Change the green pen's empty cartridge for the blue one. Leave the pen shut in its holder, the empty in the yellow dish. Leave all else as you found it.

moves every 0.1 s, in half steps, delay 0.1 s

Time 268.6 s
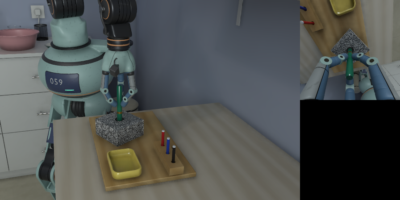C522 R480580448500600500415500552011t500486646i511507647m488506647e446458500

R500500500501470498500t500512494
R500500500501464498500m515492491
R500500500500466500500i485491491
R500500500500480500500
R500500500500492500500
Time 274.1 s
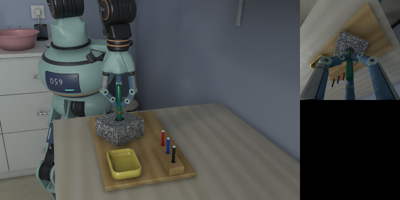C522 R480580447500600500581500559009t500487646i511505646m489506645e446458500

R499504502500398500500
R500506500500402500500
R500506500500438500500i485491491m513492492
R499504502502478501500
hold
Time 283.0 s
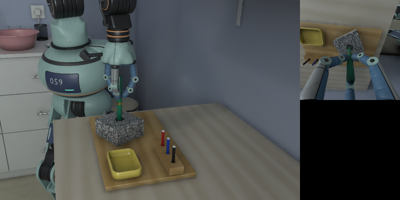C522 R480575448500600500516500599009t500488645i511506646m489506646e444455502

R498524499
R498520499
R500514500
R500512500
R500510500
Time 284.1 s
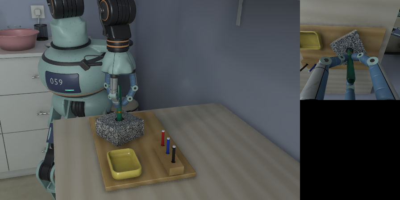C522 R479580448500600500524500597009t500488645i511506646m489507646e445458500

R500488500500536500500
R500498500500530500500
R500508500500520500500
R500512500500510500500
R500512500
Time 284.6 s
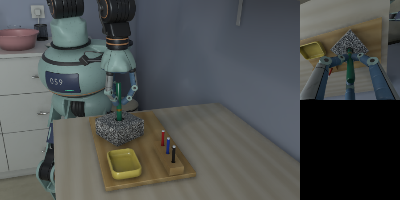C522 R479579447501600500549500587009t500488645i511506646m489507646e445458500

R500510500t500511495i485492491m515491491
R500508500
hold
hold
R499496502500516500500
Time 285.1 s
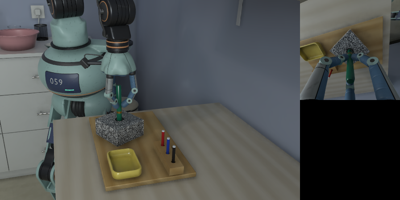C522 R479581447501600500549500587009t500487645i511506646m489506646e446459499

R501488503500532500500
R502484501500536500500
R500488500502534501500
R500498500502528501500
R500508500500522500500
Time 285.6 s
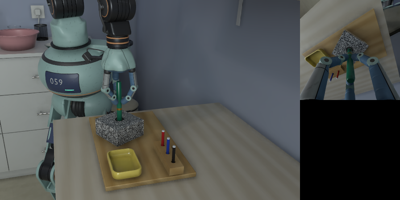C522 R479578448501600500571499571009t500487646i511506646m489506646e445457501

R500512500500512500500
R500512500
R500510500
R500506500
R499504502
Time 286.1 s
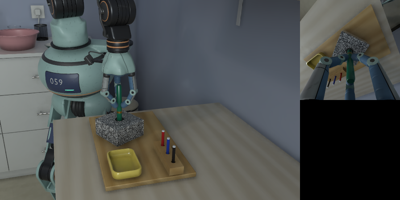C522 R479581448501600500576499565009t500487646i511506646m489506646e446459499

hold
hold
R500496500500516500500
R500488500500530500500
R500484500500536500500i485493492
R500486500500536500500
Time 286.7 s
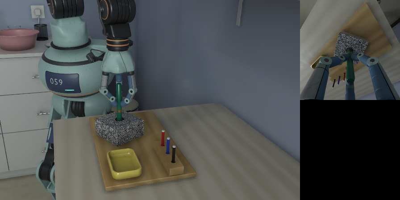C522 R479579448501600500585499553009t500487646i511506646m489506646e445458500

R500498500500528500500
R502508501502520501500
R500512500502510501500
R500512500500504500500
R500510500
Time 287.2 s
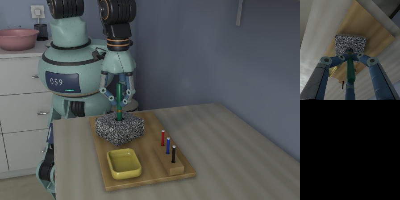C522 R479580448500600501594499535009t500488646i511507646m489506646e445458500

R500508500
hold
hold
R498496499500514500500
R496488499500530500500
R498484499500536500500
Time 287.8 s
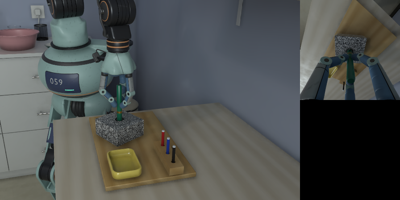C522 R479580448501600500595499531009t500488646i511507646m489506646e445458500

R500488500500536500500
R500498500500530500500
R500508500500520500500
R500512500500510500500
R500512500
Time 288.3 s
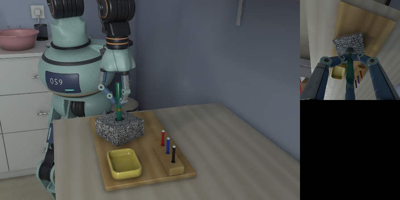C522 R479579447501600500600499502009t500487646i511507646m489506646e445458500

R500510500
R500508500
hold
hold
R499496502502516501500
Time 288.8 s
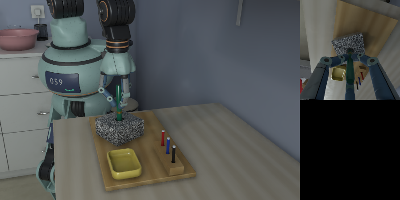C522 R479581447501600500600499501009t500488646i511507646m489506646e445459499

R499488502502530501500
R500484500500536500500
R500486500500536500500
R500498500500530500500
R500508500500520500500
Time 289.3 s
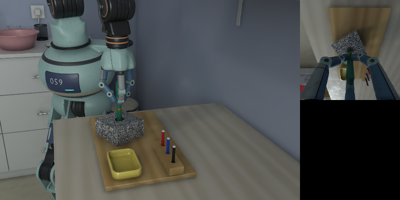C522 R479578448501600500596499473009t500488646i511507646m489506646e445457501

R500512500500510500500
R500512500
R500510500
R500508500
hold
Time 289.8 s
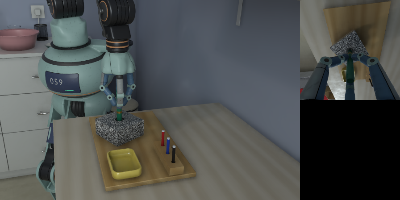C522 R479581448501600500594499467009t500488646i511507646m489506646e445458500

hold
R499496502500516500500
R499488502502532501500
R500484500501536503500
R500486500499534502500
R500498500500528500500
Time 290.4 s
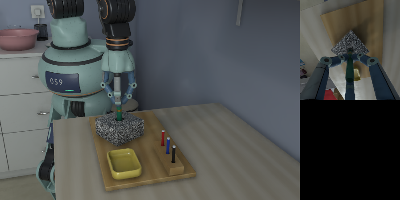C522 R479579448500600500587500450009t500487646i511507646m489506646e445458500

R500508500500520500500
R500512500500512500500
R499512502
R500510500
R500508500
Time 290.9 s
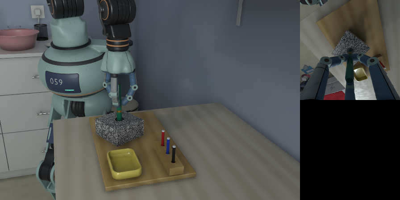C522 R479580448500600500577500436009t500488646i511507646m489507646e445458500

hold
hold
hold
R500496500500516500500
R500488500500530500500
R500484500500536500500
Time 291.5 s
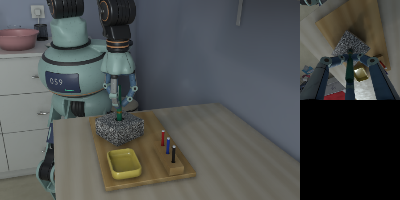C522 R479580448500600500574500433009t500488646i511507646m489507646e445458500

R500488500500536500500
R500498500500528500500
R500506500500520500500i485491492m516492491
R500512500
R500512500500504500500
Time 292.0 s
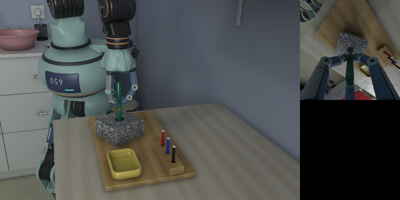C522 R479579448500600500552500415009t500488646i511507646m489507646e445457501

R500510500
R497508501
hold
hold
R500504500
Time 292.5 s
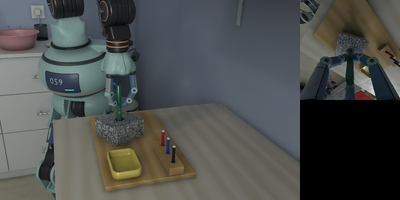C522 R479581448501600500551499414009t500488646i511506646m489507646e445458500

hold
R500502500502502501500
R500496500502514501500
R502488501500528500500
R502484501500536500500
R499488502500536500500i484492491m515491491
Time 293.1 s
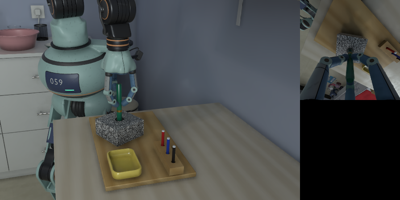C522 R479579448500600500538500407009t500488646i511506646m489507646e445458500

R500498500500528500500
R500508500500520500500
R500512500500512500500
R500512500
R500510500
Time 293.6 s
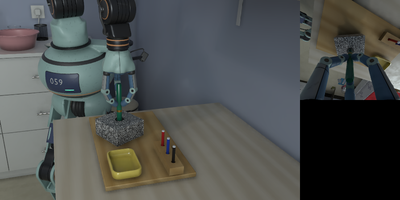C522 R479580448501600500518500402009t500487646i511507646m489507646e445458500

R500508500
hold
hold
R500496500502514501500
R500488500502530501500
R500486500500536500500
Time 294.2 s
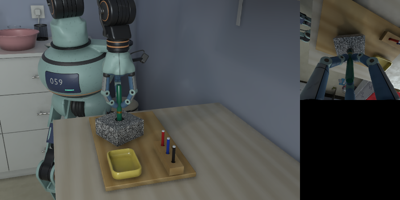C522 R479580448500600500514500401009t500487646i511506646m489507646e446458500

R500486500500536500500
R499496502500530500500
R500508500500520500500
R500514500500510500500
R500512500
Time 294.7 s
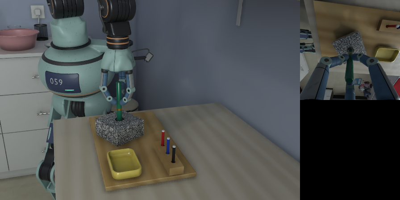C522 R479579448501600500485500401009t500487646i511506646m489507646e445458500

R499510502
R499508502
hold
R500504500
hold
hold
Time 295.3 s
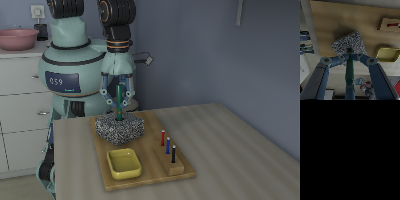C522 R479581448501600500484500401009t500487646i511506646m489507646e446458500

R500496500500516500500
R498488499500530500500
R498486499502536501500
R500488500502536501500
R501496498500530500500
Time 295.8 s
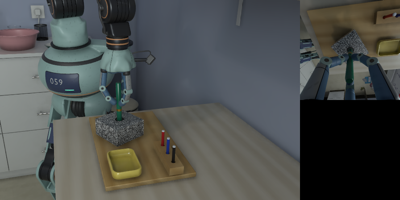C522 R479579448501600500462501407009t500487646i511506646m489507646e445458500

R500506500500520500500
R500512500500510500500
R500512500
R500510500
R500508500
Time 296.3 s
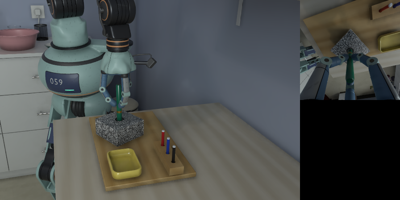C522 R479580447501600500451501413009t500487646i511506646m489507646e445458500

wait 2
Rt500508496i488494493m511493494
Rt500503499i496498498m504498498
Rt500499500i501501500m499501500
R499502502t500497500i503502500m498502500
R499498502500512500500t500495500i504502500m496502500
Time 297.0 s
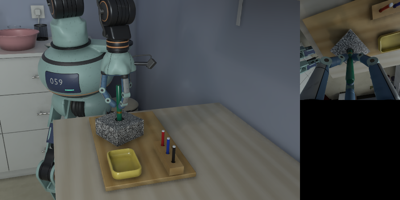C522 R479581447501600500451500413011t500487646i512507646m488507646e446459499

R500492500500528500500t500490500i508505500m492504500
R500480500500552500500t500493500i507504500m494503500
R500470500500574500500i504502500
R500462500502588501500
R500456500502596501500
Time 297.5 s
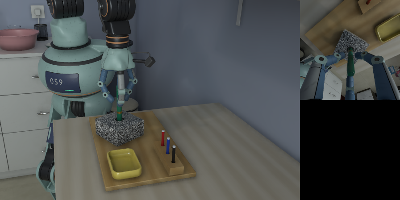C522 R479577448501600500423501437029t500477646i520512646m481511646e445457501

R500456500499600502500
R501456498499598502500
R503458499500594500500
R503462499500584500500
R500474500502562501500
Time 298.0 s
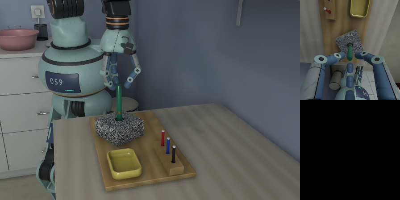C522 R479565448500600500403501523029t500477646i520512646m480511646e442452506

R500484500500540500500t500504500i496498500m504498500
R500492500500518500500
R500498500i496498500m504498500
Rt500503501i496498500m504498500
Rt500503501i496498500m504498500
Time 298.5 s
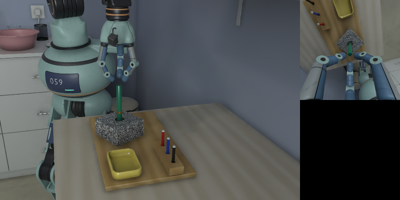C522 R479561448500600500415500553022t500481646i516510646m484509646e441450508

Rt500504500i496497500m504498500
Rt500505500i496497500m504498500
Rt500505500i496497500m504497500
Rt500505500i496498500m504497500
Rt500505500i495498500m504497500
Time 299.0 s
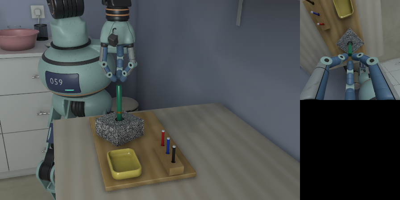C522 R479561448500600500415500553009t500487647i511506647m489506647e441450508

Rt500505500i495497500m505498500
Rt500505500i495497500m505498500
Rt500503499i496498498m504498498
Rt500505497i494496496m506496496
Rt500506497i493496496m507496496
hold
R500506500t500505498
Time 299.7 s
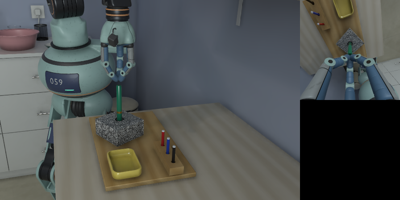C522 R479561448500600500415500553000t500493647i506504647m494504647e441450508

R500512500
R500516500
R500516500
R499514502
R499514502
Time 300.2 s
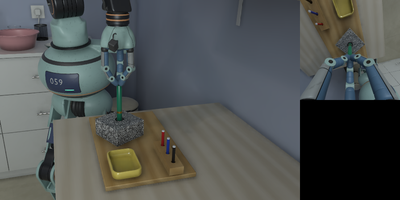C522 R479564447500600500415500553000t500493647i506504647m494504647e442451506

Rt500507497i491494495m509495495
R500512500
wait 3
R500516500
R500520500
R499524502
R499526502
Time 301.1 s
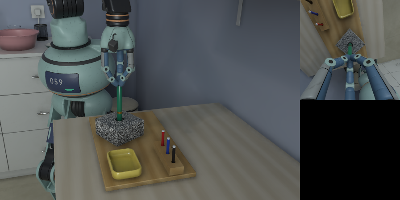C522 R479564447501600499415501553000t500493647i506504647m494504647e442452506

hold
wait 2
R499528502
R499532502
R499536502
R499540502
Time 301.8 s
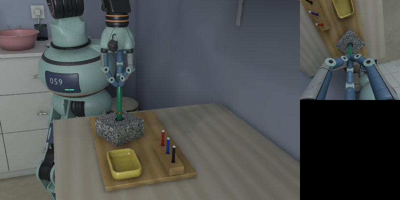C522 R479565447501600499415501553000t500493647i506504647m494504647e442452506

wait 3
R501542503
R501546503
R499550502
R499554502
hold
hold
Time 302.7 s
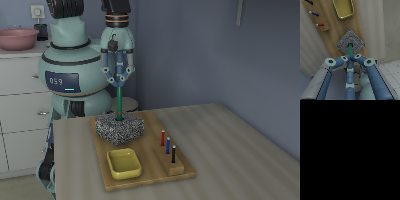C522 R479565447501600498415502553000t500493647i506504647m493504646e442452506

hold
R499544502
R499534502
R499518502
R499504502
R500492500i491494495
R502486501
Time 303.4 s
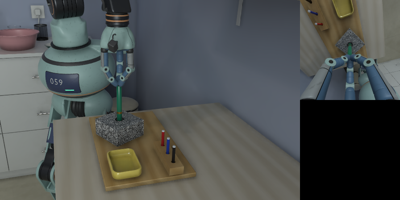C522 R479564448500600500415500553000t500493647i506504647m494504647e442452506

R502488501t500501498i497498497m503498497
Rt500491499i506503499m494503499
R500500500t500485499i513507499m487507499
Rt500486500i513507500m488507500
hold
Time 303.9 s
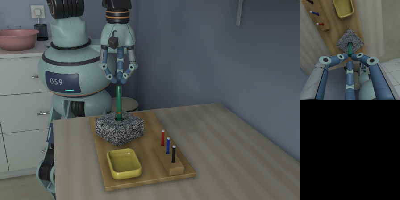C522 R479562448500600500415500553017t500482646i514508646m486508646e441451507

hold
hold
hold
hold
R500510500
R500522500500498500500
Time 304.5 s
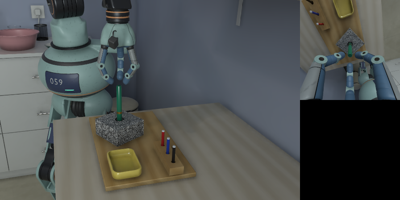C522 R479563448500600500415500553029t500477646i520511646m481511646e441451507

R500538500
R499552502
R499556502
R500554500
R500542500
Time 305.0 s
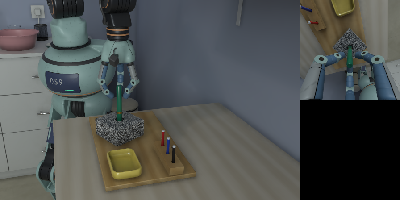C522 R479575448500600500415500552029t500477646i520511646m481511646e444455503

R500528500
hold
R500504500
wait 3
Rt500505500i496498500m504498500
hold
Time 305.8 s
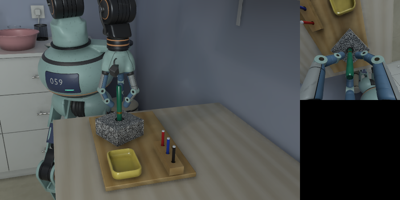C522 R479580448500600500415500552029t500477646i520511646m481511646e445458500

Rt500505500i496498500m504498500
Rt500505500i496498500m504498500
R500502500t500505500i496498500m504498500
Rt500505500i496498500m504498500
Rt500505500i496498500m504498500
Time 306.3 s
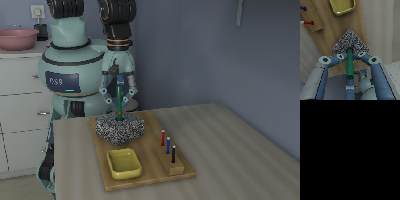C522 R479580448500600500415500552016t500485646i514508647m486508646e445458500

Rt500499500i498499500m504497500
Rt500504498i494496497m505497497
Rt500509495i488493493m511493493
Rt500514493i483491490m515492490
Ri484491490
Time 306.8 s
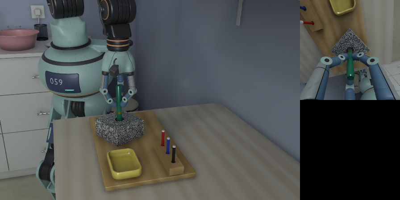C522 R479580448500600500415500552010t500487646i512507646m489506646e445458500

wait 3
R500500500
R500498500
hold
R500498500
hold
